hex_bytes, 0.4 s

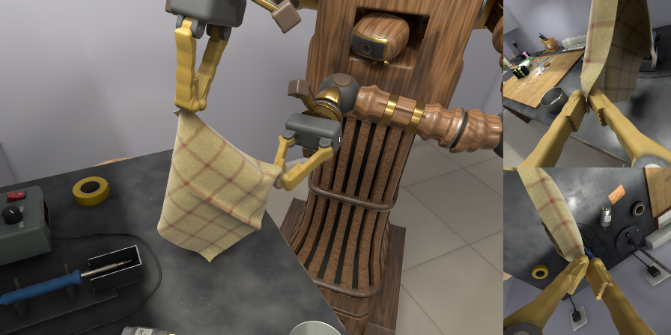R -65 219 407, -23 94 -26, -38 -34 -86, 0. L 57 372 451, -50 24 -83, -83 13 54, 1. Camera 1261, 1 62 79, 100 -2 0

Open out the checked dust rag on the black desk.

7C68DA8D075F79848EF9389E76E7F367D6AB879FFF
